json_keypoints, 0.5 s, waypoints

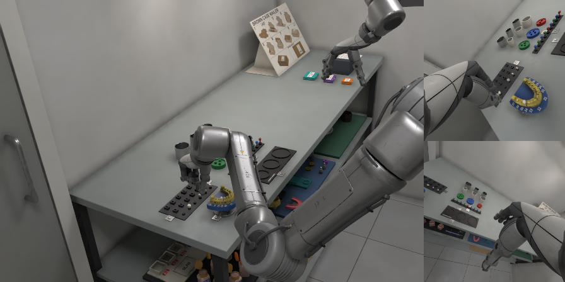R 515 -249 308, 0 0 -100, 100 0 0, 104, tips 9 -10 133, 25 112 135, 7 113 135, -11 113 131. L 680 230 99, 1 0 -100, -98 22 -1, 0, tips 17 -39 135, 17 -60 136, 7 -47 78, -10 -43 69. Base. Camera -137 938 843, 64 -60 -48, -72 -69 -8
{"right": {"points": [515.2, -248.8, 428.1, 453.1, -248.8, 308.2, 576.8, -248.7, 308.0], "thumb": [8.8, -10.0, 133.1], "index": [24.9, 112.2, 134.9], "middle": [6.5, 112.7, 135.3], "ring": [-11.4, 113.1, 131.3]}, "left": {"points": [679.5, 229.6, 219.0, 670.5, 232.0, 98.9, 690.0, 227.6, 99.0], "thumb": [16.5, -38.8, 134.9], "index": [17.3, -60.5, 135.8], "middle": [7.0, -47.1, 78.0], "ring": [-10.5, -43.5, 69.2]}, "base": [0.0, 0.0, 0.000]}

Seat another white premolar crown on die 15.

{"right": {"points": [515.2, -248.7, 428.1, 453.1, -248.8, 308.3, 576.8, -248.8, 308.0]}, "left": {"points": [646.2, 201.7, 213.7, 638.0, 207.2, 93.6, 654.7, 196.2, 93.7], "thumb": [17.1, -41.8, 134.7], "index": [17.3, -57.3, 134.8], "middle": [7.0, -47.0, 78.3], "ring": [-10.5, -43.5, 69.6]}, "base": [0.0, 0.1, 0.000]}
